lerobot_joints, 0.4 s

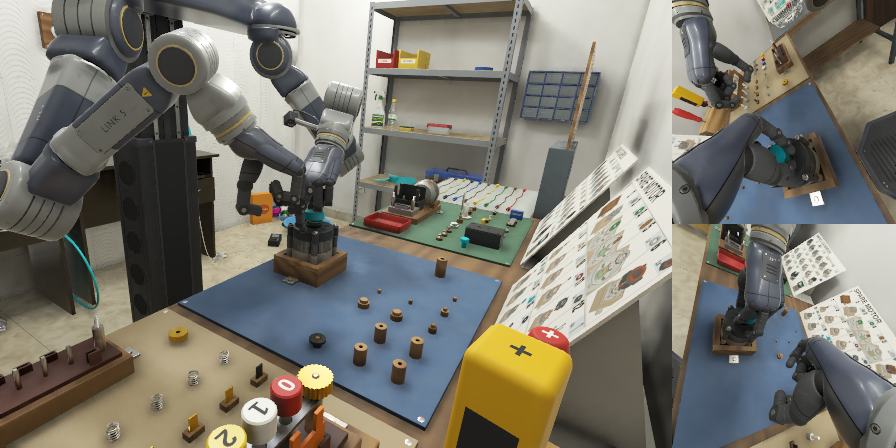R joints 61 36 -62 116 59 -94 -24, 405 -162 154, 0 0 -100, 58 81 0, 23, tips 16 21 106, 17 74 108, 6 44 74, -10 40 66, -21 39 60. L joints 31 40 -72 108 55 -84 -20, 361 -11 109, -1 6 -100, -17 98 6, 22, tips 17 -34 124, 24 -54 126, 6 -88 126, -10 -40 67, -21 -39 59. Torso joints 620. Base. Camera 764 -586 332, -48 82 -32, 85 53 6
{"right_j1.pos": 61.0, "right_j2.pos": 36.3, "right_j3.pos": -62.0, "right_j4.pos": 116.3, "right_j5.pos": 59.3, "right_j6.pos": -94.1, "right_j7.pos": -24.2, "right_grip.pos": 24, "right_thumb_x.pos": 16.5, "right_thumb_y.pos": 20.7, "right_thumb_z.pos": 106.4, "right_index_x.pos": 16.6, "right_index_y.pos": 73.6, "right_index_z.pos": 107.9, "right_middle_x.pos": 6.4, "right_middle_y.pos": 43.8, "right_middle_z.pos": 74.0, "right_ring_x.pos": -10.0, "right_ring_y.pos": 40.1, "right_ring_z.pos": 65.9, "right_little_x.pos": -21.4, "right_little_y.pos": 39.2, "right_little_z.pos": 59.6, "left_j1.pos": 30.7, "left_j2.pos": 40.0, "left_j3.pos": -72.2, "left_j4.pos": 108.5, "left_j5.pos": 54.7, "left_j6.pos": -84.0, "left_j7.pos": -19.8, "left_grip.pos": 23, "left_thumb_x.pos": 16.5, "left_thumb_y.pos": -33.7, "left_thumb_z.pos": 124.4, "left_index_x.pos": 24.4, "left_index_y.pos": -53.9, "left_index_z.pos": 125.8, "left_middle_x.pos": 6.0, "left_middle_y.pos": -87.6, "left_middle_z.pos": 125.7, "left_ring_x.pos": -9.6, "left_ring_y.pos": -39.8, "left_ring_z.pos": 66.6, "left_little_x.pos": -21.1, "left_little_y.pos": -38.7, "left_little_z.pos": 59.2, "t1.pos": 619.7, "forward.pos": 0.0, "left.pos": 0.0, "turn_left.pos": 0.0}

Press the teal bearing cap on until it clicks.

{"right_j1.pos": 60.7, "right_j2.pos": 36.6, "right_j3.pos": -61.7, "right_j4.pos": 115.8, "right_j5.pos": 59.6, "right_j6.pos": -94.0, "right_j7.pos": -24.2, "right_grip.pos": 24, "right_thumb_x.pos": 16.5, "right_thumb_y.pos": 20.6, "right_thumb_z.pos": 106.5, "right_index_x.pos": 16.3, "right_index_y.pos": 74.2, "right_index_z.pos": 107.2, "right_middle_x.pos": 6.4, "right_middle_y.pos": 43.8, "right_middle_z.pos": 74.1, "right_ring_x.pos": -10.2, "right_ring_y.pos": 40.2, "right_ring_z.pos": 65.3, "right_little_x.pos": -21.0, "right_little_y.pos": 38.8, "right_little_z.pos": 58.9, "left_j1.pos": 30.8, "left_j2.pos": 39.4, "left_j3.pos": -73.0, "left_j4.pos": 106.8, "left_j5.pos": 53.7, "left_j6.pos": -83.3, "left_j7.pos": -20.9, "left_grip.pos": 0, "left_thumb_x.pos": 17.3, "left_thumb_y.pos": -56.9, "left_thumb_z.pos": 115.7, "left_index_x.pos": 21.8, "left_index_y.pos": -45.7, "left_index_z.pos": 121.8, "left_middle_x.pos": 6.2, "left_middle_y.pos": -76.4, "left_middle_z.pos": 123.8, "left_ring_x.pos": -9.6, "left_ring_y.pos": -40.2, "left_ring_z.pos": 62.5, "left_little_x.pos": -20.7, "left_little_y.pos": -38.8, "left_little_z.pos": 56.0, "t1.pos": 618.7, "forward.pos": 0.0, "left.pos": -0.2, "turn_left.pos": 0.0}
